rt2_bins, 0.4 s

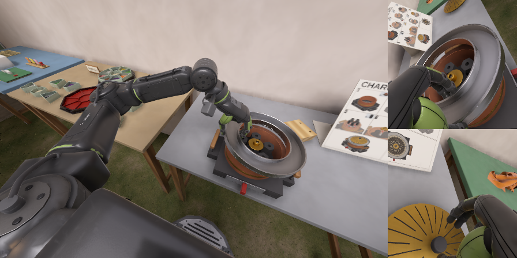R 435 -761 90, 5 -1 -100, 79 -61 4, 49, tips 15 15 124, 24 78 125, 6 78 125, -10 40 66, -21 39 59. L 416 17 169, 2 -3 -100, -25 97 -3, 42, tips 16 -18 124, 24 -75 126, 6 -75 126, -10 -43 55, -22 -42 51. Base. Head 23 48. Camera 96 28 514, 61 26 -74, 39 -92 0

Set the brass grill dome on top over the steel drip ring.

0 125 127 114 128 129 128 127 128 128 128 128 128 128 128 128 128 128 128 128 128 128 128 128 129 120 126 129 128 184 128 128 128 128 128 128 128 128 128 128 128 128 128 128 128 128 128 128 128 128
